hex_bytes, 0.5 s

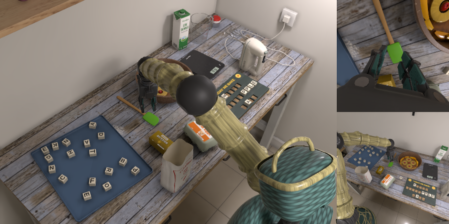R -49 1130 1070, 0 100 -1, 97 0 23, 40. Base. Camera 1217, 3 74 68, 100 -4 0

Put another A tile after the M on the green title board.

82D20A8058038089E1A3A800800800
